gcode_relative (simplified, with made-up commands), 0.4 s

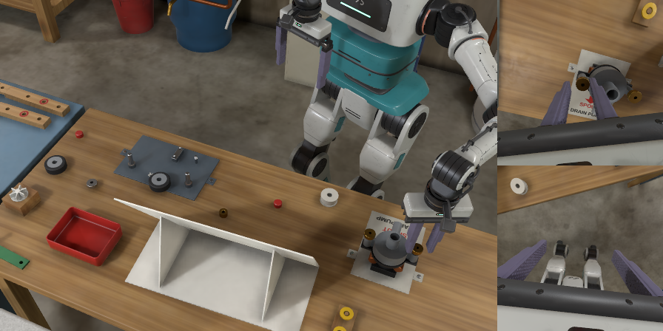R 373 6 1093, 0 0 -100, 0 -100 0, 128. L 523 505 961, 0 -1 -100, 71 -70 0, 36. Base. Camera 1293 718 2002, -48 -47 -74, -70 71 1

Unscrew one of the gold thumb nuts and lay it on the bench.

T2 G91 G1 X6.9 Y-5.4 Z0.1 A0.0 B0.2 C-26.8 S36.0
